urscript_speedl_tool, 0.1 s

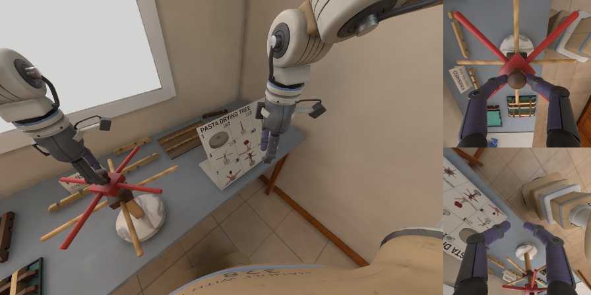R 111 278 257, 0 100 0, -10 0 -99, 22, tips 0 -20 146, 0 19 147. L -307 314 211, 1 100 0, 64 -1 -77, 27, tips 0 22 146, 0 -22 146. Base. Camera 614, 0 71 70, 100 0 0

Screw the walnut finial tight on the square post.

speedl(in_tool([0.000, 0.000, 0.000, 0.00, 0.00, 0.00]), a=5) # right
rq_move(211) # right
set_thumb([0.000, 0.000, 0.000]) # right
set_index([0.000, 0.000, 0.000]) # right
speedl(in_tool([0.000, 0.000, 0.000, 0.00, 0.00, -0.13]), a=5) # left
rq_move(196) # left
set_thumb([0.000, 0.038, 0.006]) # left
set_index([0.000, -0.047, 0.006]) # left
set_base([0.000, 0.000, 0.00])
